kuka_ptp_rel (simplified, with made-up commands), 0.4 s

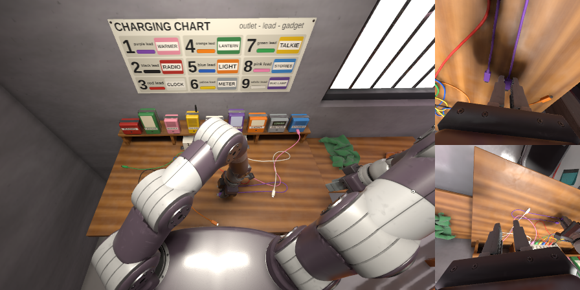R joints 56 12 21 113 29 41 -108, 296 -417 1027, 24 21 -95, -48 87 8, 26. L joints -43 50 15 97 -19 30 157, 343 -28 847, -3 25 -97, -99 -12 0, 16. Torso joints 751. Base. Head 0 52. Camera 17 -3 1620, 61 0 -79, 0 -100 0

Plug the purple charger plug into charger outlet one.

L: PTP_REL {A1 -0.54, A2 -8.97, A3 -1.16, A4 5.77, A5 -2.92, A6 2.77, A7 -9.53}
L: GRIP(0.0)
